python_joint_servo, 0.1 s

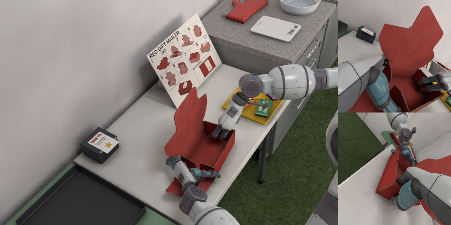R joints 35 39 -43 102 64 -53 -61, 612 -105 37, 34 2 -94, 4 100 4, 4, tips 20 45 153, 31 66 153, 6 71 152. L joints 19 34 -29 94 89 -27 11, 613 84 42, 0 -89 -45, -100 0 1, 119, tips 20 45 129, 30 -160 131, 6 -160 131. Torso joints 539. Base. Camera 22 942 1338, 46 -55 -69, -81 -58 -8
right.servo_j([0.618, 0.678, -0.743, 1.775, 1.114, -0.923, -1.063])
right.gripper.move(0.004)
right.move_thumb(0.020, 0.045, 0.153)
right.move_index(0.031, 0.066, 0.153)
right.move_middle(0.006, 0.071, 0.152)
left.servo_j([0.335, 0.596, -0.505, 1.639, 1.550, -0.468, 0.198])
left.gripper.move(0.119)
left.move_thumb(0.020, 0.045, 0.129)
left.move_index(0.030, -0.160, 0.131)
left.move_middle(0.006, -0.160, 0.131)
torso.move(0.539)
base.move(0.000, 0.000, 0.000)

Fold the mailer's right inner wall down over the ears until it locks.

right.servo_j([0.617, 0.676, -0.745, 1.778, 1.114, -0.921, -1.064])
right.gripper.move(0.000)
right.move_thumb(0.024, 0.079, 0.137)
right.move_index(0.029, 0.053, 0.147)
right.move_middle(0.006, 0.062, 0.147)
left.servo_j([0.296, 0.594, -0.515, 1.688, 1.344, -0.372, 0.406])
left.move_thumb(0.024, 0.044, 0.130)
left.move_index(0.030, -0.160, 0.130)
